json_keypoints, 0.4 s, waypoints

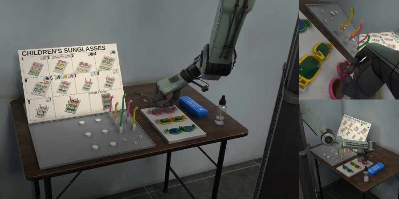R 375 -429 36, 30 -11 -95, 74 65 16, 0, tips 23 41 129, 25 67 131, 8 54 76, -13 51 68. Base. Camera 8 897 722, 27 -86 -43, -94 -33 6
{"arm": {"points": [339.0, -416.4, 149.8, 367.5, -435.9, 34.4, 382.6, -422.5, 37.7], "thumb": [22.6, 40.9, 129.1], "index": [25.4, 67.4, 131.4], "middle": [8.3, 53.6, 76.0], "ring": [-13.5, 51.4, 67.6]}, "base": [0.0, 0.0, 0.000]}

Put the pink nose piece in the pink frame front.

{"arm": {"points": [340.2, -418.1, 143.2, 368.1, -436.8, 27.6, 383.1, -423.9, 30.8], "thumb": [23.6, 50.0, 124.7], "index": [26.2, 58.9, 126.8], "middle": [8.2, 53.1, 76.7], "ring": [-13.5, 50.6, 68.1]}, "base": [0.2, 0.1, 0.000]}
